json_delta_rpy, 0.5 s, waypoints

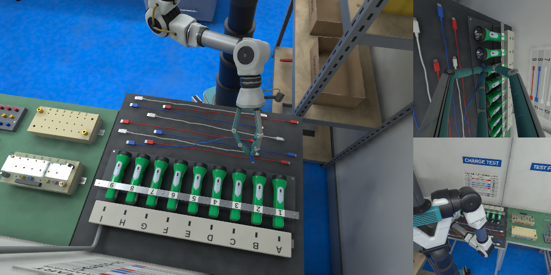R 469 -191 895, 67 -21 -71, 27 -83 49, 0, tips 0 -5 199, 7 3 199, -6 4 200. Base. Camera 668 -429 1594, -39 17 -91, 40 92 0

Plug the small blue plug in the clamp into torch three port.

{"arm": {"position": {"x": 16.1, "y": -27.6, "z": 40.2}, "rotation": {"roll": -3.0, "pitch": 17.7, "yaw": 17.5}, "thumb": {"thumb_x": 0.0, "thumb_y": 9.3, "thumb_z": -3.4}, "index": {"index_x": -11.9, "index_y": -5.8, "index_z": -5.0}, "middle": {"middle_x": 13.4, "middle_y": -7.9, "middle_z": -5.6}}, "base": {"forward": 0.0, "left": -0.1, "turn_left": 0.0}}
